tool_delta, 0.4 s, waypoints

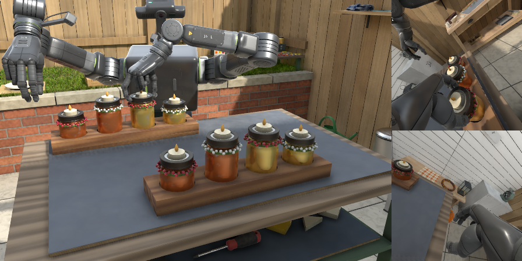R -393 211 802, 0 100 -2, 14 -2 -99, 48, tips 15 15 124, 24 79 126, 7 78 125, -10 40 66, -21 39 59. L -174 284 1048, -1 100 -1, 87 2 49, 67, tips 15 -6 124, 24 -88 125, 6 -88 125, -10 -43 56, -22 -42 51. Base. Camera 1290, 0 36 93, 100 0 0

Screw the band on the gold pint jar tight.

R500500501500500500501t500500500i500500500m500500500r500500500l500500500 L499499500500500500486t501491500i500504500m500504500r500500500l500500500 B500500500
